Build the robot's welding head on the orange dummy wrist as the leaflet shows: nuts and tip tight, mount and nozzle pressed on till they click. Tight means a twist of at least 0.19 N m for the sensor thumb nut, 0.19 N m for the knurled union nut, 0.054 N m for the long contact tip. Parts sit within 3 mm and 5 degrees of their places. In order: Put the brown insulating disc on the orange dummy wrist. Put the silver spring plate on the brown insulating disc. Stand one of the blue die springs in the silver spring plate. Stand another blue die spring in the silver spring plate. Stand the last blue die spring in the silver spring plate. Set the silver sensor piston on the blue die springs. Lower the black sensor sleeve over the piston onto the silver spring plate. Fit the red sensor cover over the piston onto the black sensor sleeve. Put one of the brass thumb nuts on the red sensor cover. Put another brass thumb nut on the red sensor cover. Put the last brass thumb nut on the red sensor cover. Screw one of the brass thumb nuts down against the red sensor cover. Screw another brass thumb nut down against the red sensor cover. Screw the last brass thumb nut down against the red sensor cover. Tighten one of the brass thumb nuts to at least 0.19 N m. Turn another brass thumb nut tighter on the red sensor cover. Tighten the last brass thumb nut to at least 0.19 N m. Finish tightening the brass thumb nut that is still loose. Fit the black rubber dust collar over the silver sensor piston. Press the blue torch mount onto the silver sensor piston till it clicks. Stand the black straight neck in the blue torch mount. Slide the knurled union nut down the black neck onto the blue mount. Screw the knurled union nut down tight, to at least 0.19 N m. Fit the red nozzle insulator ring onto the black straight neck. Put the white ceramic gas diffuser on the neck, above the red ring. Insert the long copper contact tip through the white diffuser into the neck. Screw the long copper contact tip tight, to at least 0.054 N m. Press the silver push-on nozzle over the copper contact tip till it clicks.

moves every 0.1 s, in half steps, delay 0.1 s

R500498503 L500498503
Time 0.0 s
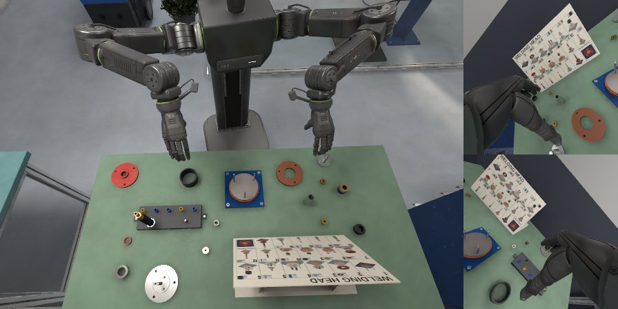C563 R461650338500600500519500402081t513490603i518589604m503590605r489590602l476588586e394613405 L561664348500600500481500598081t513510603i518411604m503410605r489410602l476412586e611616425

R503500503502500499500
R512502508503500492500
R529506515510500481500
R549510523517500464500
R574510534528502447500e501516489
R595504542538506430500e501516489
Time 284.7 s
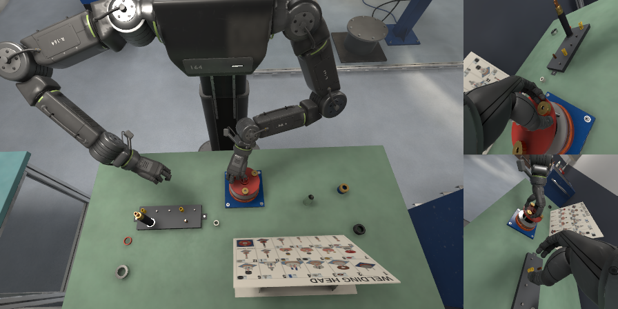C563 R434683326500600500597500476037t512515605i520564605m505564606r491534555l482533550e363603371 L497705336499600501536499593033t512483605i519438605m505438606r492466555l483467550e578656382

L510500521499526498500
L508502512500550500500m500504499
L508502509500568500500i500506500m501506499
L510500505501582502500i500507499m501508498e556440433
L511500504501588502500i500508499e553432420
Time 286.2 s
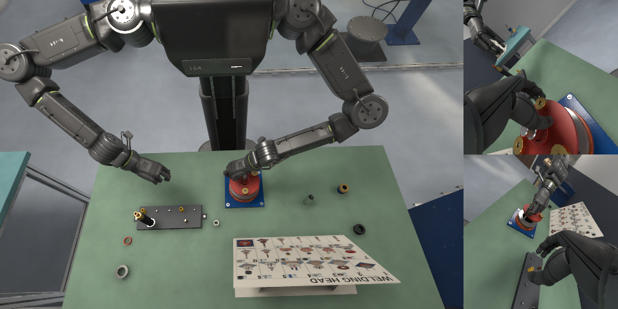C563 R433683325500600500597500476037t512515605i520564605m505564606r491534555l482533550e362603372 L500705336499600500600501504036t512483605i520436606m505434606r492466555l483467550e589630352

Lm501517495
Li498511498
L510498505t500502500i499509498
L496498501m501516494
L480498496
L479498497
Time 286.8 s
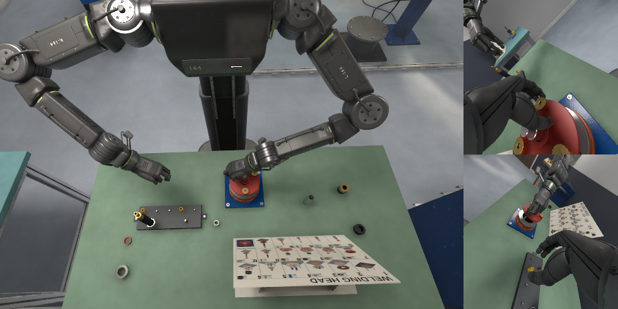C563 R433683325500600500597500476037t512515605i520564605m505564606r491534555l482533550e363603371 L500705336499600500600501503036t512485605i520437605m505435606r492466555l483467550e589630351

Li498506499m500512495
Li499502500m500508497
Li499500500m500504498
Li500497501m500502500
Li501494501m499500500
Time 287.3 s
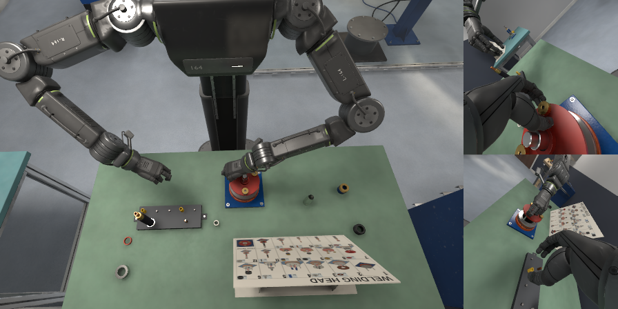C563 R434683326500600500597500476037t512515605i520564605m505564606r491534555l482533550e363603371 L497705335500600500600500503028t512485605i519444604m506446602r492466555l483467550e586631350

L503498500500498500500t500498500i501495501m500500501
L503500500500484500500m500498501
L501500502500464500500m500497501
L501500504500438500500m499496501
L501498504499414498500m499495502
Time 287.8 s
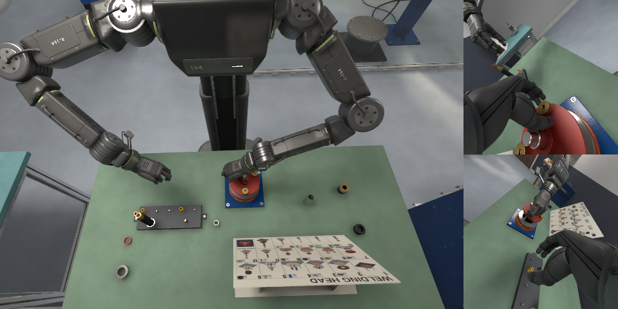C563 R434683325500600500597500476037t512515605i520564605m505564606r491534555l482533550e363603371 L497705335500600501600500510030t512484605i520438605m506444604r492466555l483467550e587633352

L503498503499396498500
L503498500497386500500m500497501
L503498497497384500500e461580605
L503498497497388500500
L504498499497404500500
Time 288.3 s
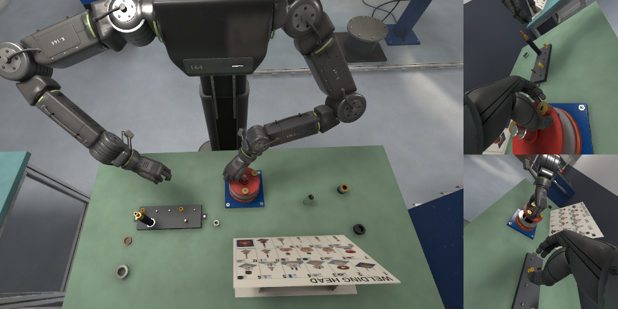C563 R434683326500600500597500476037t512515605i520564605m505564606r491534555l482533550e363603371 L497705335500600502573499568033t512483605i520438605m505438605r492466555l483467550e585648371

L504498505497424500500
L507498518497452500500
L510500533497476500500
L511500531497504500500
L508502522499526498500
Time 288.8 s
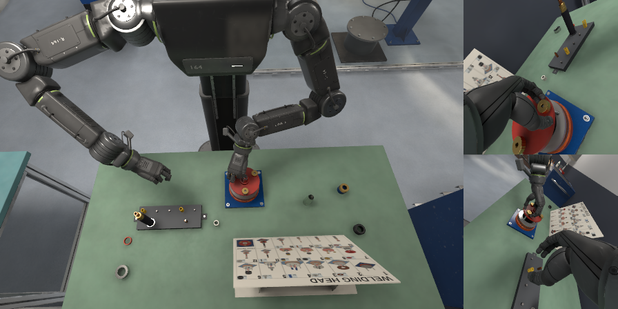C563 R434683326500600500597500476037t512515605i520564605m505564606r491534555l482533550e363603371 L497705337499600501534500594033t512483605i520438605m505438606r492466555l483467550e578656383

L508502512500550500500m500504499e541466465
L508502509500568500500i500506500m500506499e551452446
L511500506500582500500i500507500m500507499
L511500504503588500500i500508499m501508498
L513500502503592500500i499510499m501509498
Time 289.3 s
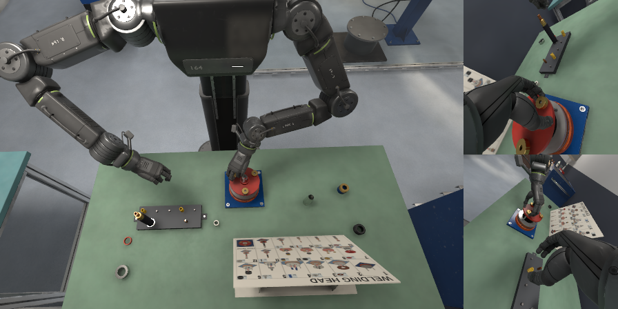C563 R434683325500600500597500476037t512515605i520564605m505564606r491534555l482533550e363603371 L499705338500600499561501579038t512483605i521433606m504433606r492466555l483467550e585650377

L513500502503592500500m502509498
L511500501501592502500i498511499m502510498
L513500500501588502500m502511498
L514498498503576503500i499512498m502512497
L515498495501558502500m502513497
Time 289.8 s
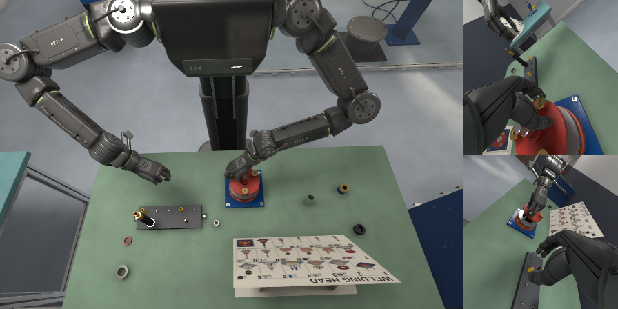C563 R433683325500600500597500476037t512515605i520564605m505564606r491534555l482533550e362603372 L500705337500600499596500529036t512483605i520436606m504433606r492466555l483467550e591637360

L513498497503538500500m502514497
Lm502515496
Li498511498m501515496
Li498511497m501516495
Li498512497m501517495
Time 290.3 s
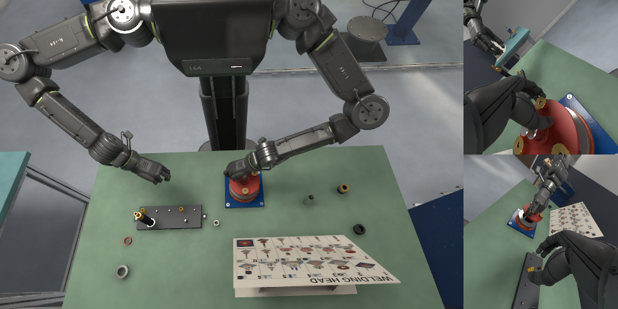C563 R433683325500600500597500476037t512515605i520564605m505564606r491534555l482533550e362603372 L500705336499600500600501503036t512483605i521436606m505434606r492466555l483467550e589629351

hold
L510500505t501502500i498511498m501516495
L496500501m501516494
L480498499
L480498499m501516495
Li498507498
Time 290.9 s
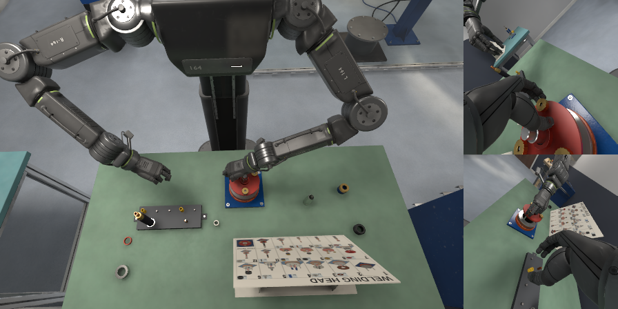C563 R434683325500600500597500476037t512515605i520564605m505564606r491534555l482533550e363603371 L498705335500600501600500503032t513485605i520441605m506440604r492466555l483467550e588630350

L494496500i498504499m500508497
Li499501499m500505497
Li499499500m500502498
Li500497500m500500499
L503498500498496501500t500498500i500498501m499500500
L503498500498482501500i501496502m499500501
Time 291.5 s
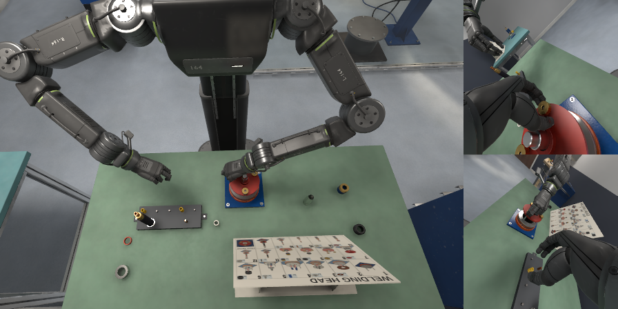C563 R434683326500600500597500476037t512515605i520564605m505564606r491534555l482533550e363603371 L497705335500600501600500502029t513485605i518443604m507445602r492466555l483467550e586630348

L501500502498464501500i501496501m499499501
L501500504500438500500m499496502
L501500504500416500500m499495502
L501500502500396500500m500495502
L503498500497386500500e479584611
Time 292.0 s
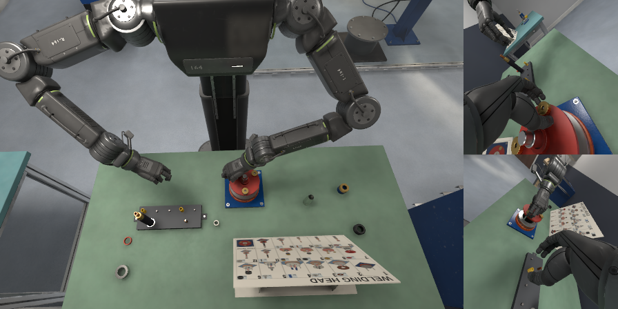C563 R434683326500600500597500476037t512515605i520564605m505564606r491534555l482533550e363603371 L497705335500600501596500529031t513484605i519438605m505441605r492466555l483467550e588637358

L504498499497384500500
L503496497497386500500
L502496499497404500500
L503498503497424500500
L509498519497452500500
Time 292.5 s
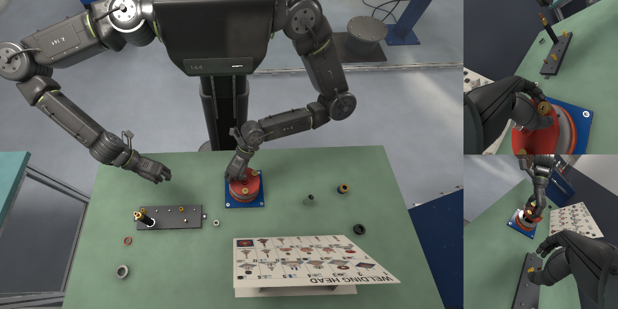C563 R434683326500600500597500476037t512515605i520564605m505564606r491534555l482533550e363603371 L497705335499600501551499586033t513483605i519438605m506438606r492466555l483467550e581653377

L512500532497476500500
L511500531497502500500
L508500522499526498500
L507502515500550500500i500504500m500503499e542464466
L508502509500570500500i500506500m500506498
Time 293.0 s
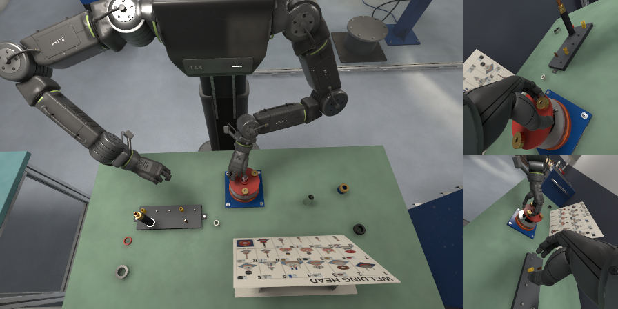C563 R434683325500600500597500476037t512515605i520564605m505564606r491534555l482533550e363603371 L498705338499600499537501593038t513483605i520433605m505433606r492466555l483467550e580655383

L510500505500582500500i500508500m500507498
L511500504501588502500i500509500m501508498
L513500502503592500500i499510499m501509498
L511500501503592500500i499511499m501509498
L511500501503592500500i498511498m502510498
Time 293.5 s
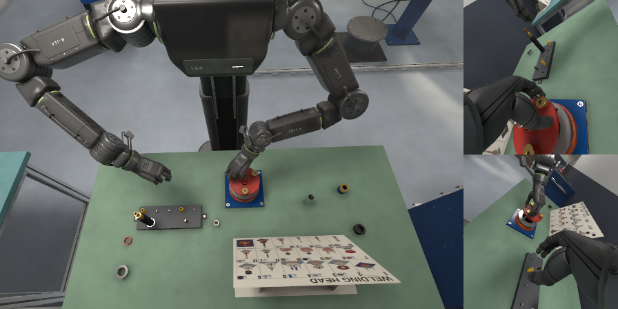C563 R434683325500600500597500476037t512515605i520564605m505564606r491534555l482533550e363603371 L500705337500600499578501562038t513483605i521433606m503434606r492466555l483467550e589644371

L511498498501588502500i498511498m502511498
L514498498501574502500i499511498m502512498e494422402
L513498497501558502500i499511498m502513497
L513498497500538500500m502514497
Lm502514496
